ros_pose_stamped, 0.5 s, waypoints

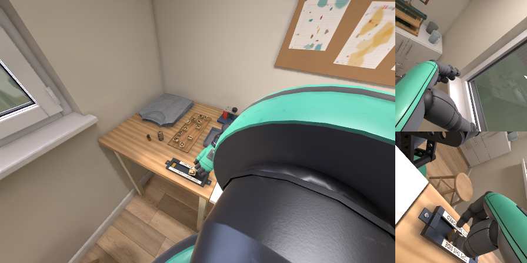R 243 -353 61, 37 5 -93, -16 99 -1, 3, tips 16 34 123, 16 60 124, 6 43 67, -10 41 60, -21 40 54. L 346 445 625, 94 24 -24, 28 -95 14, 96, tips 15 12 123, 21 -106 124, 4 -106 125, -13 -107 122, -28 -104 102. Base. Head -52 42. Camera 67 -66 607, 43 -59 -68, -79 -61 3
right_pose: {position: {x: 0.2433, y: -0.3529, z: 0.0605}, orientation: {x: -0.081, y: 0.978, z: 0.009, w: 0.192}}
right_gripper: {position: 0.0030}
right_thumb: {thumb_x: 0.0156, thumb_y: 0.0338, thumb_z: 0.1230}
right_index: {index_x: 0.0157, index_y: 0.0602, index_z: 0.1244}
right_middle: {middle_x: 0.0064, middle_y: 0.0434, middle_z: 0.0671}
right_ring: {ring_x: -0.0100, ring_y: 0.0413, ring_z: 0.0600}
right_little: {little_x: -0.0214, little_y: 0.0404, little_z: 0.0542}
left_pose: {position: {x: 0.3460, y: 0.4449, z: 0.6250}, orientation: {x: -0.772, y: -0.154, z: -0.615, w: 0.033}}
left_gripper: {position: 0.0960}
left_thumb: {thumb_x: 0.0150, thumb_y: 0.0120, thumb_z: 0.1231}
left_index: {index_x: 0.0211, index_y: -0.1056, index_z: 0.1242}
left_middle: {middle_x: 0.0040, middle_y: -0.1062, middle_z: 0.1253}
left_ring: {ring_x: -0.0126, ring_y: -0.1069, ring_z: 0.1215}
left_little: {little_x: -0.0282, little_y: -0.1044, little_z: 0.1022}
base: {forward: 0.0000, left: 0.0000, turn_left: 0.000}
head: {pan: -0.915, tilt: 0.728}

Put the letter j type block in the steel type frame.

right_pose: {position: {x: 0.2457, y: -0.3509, z: 0.0651}, orientation: {x: -0.027, y: 0.981, z: -0.001, w: 0.192}}
right_gripper: {position: 0.0246}
right_thumb: {thumb_x: 0.0152, thumb_y: 0.0188, thumb_z: 0.1243}
right_index: {index_x: 0.0150, index_y: 0.0749, index_z: 0.1255}
right_middle: {middle_x: 0.0064, middle_y: 0.0430, middle_z: 0.0731}
right_ring: {ring_x: -0.0100, ring_y: 0.0409, ring_z: 0.0651}
right_little: {little_x: -0.0213, little_y: 0.0399, little_z: 0.0587}
left_pose: {position: {x: 0.3462, y: 0.4449, z: 0.6250}, orientation: {x: -0.772, y: -0.154, z: -0.616, w: 0.033}}
base: {forward: 0.0001, left: 0.0000, turn_left: 0.000}
